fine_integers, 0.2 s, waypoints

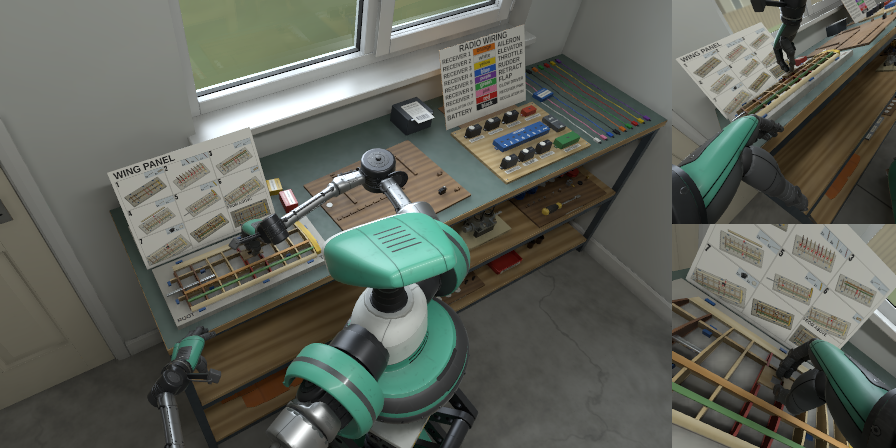R 531 -99 924, 6 3 -100, 90 -43 4, 13, tips 16 34 123, 22 59 123, 7 66 125, -10 43 56, -22 42 51. L 423 205 872, -4 -35 -93, -62 74 -26, 96, tips 15 12 123, 21 -106 124, 4 -106 125, -13 -107 122, -28 -104 102. Base. Camera -158 571 2106, 35 -57 -75, -83 -56 4
53071,-9911,92442,26501,16735,1146,1331,1572,3436,12256,2241,5935,12310,660,6599,12524,-978,4294,5608,-2200,4167,5108,42318,20492,87233,9525,-27905,4902,9600,1505,1201,12308,2109,-10568,12423,401,-10622,12529,-1253,-10689,12155,-2814,-10438,10221,0,0,0

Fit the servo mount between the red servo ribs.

53086,-9953,92005,26431,16671,1209,0,1629,4031,12078,2290,5999,12360,621,5997,12349,-985,4317,5614,-2167,4160,5167,42309,20488,87245,9526,-27911,4899,9600,1505,1201,12308,2109,-10566,12423,401,-10620,12530,-1253,-10691,12154,-2813,-10437,10222,5,7,-1
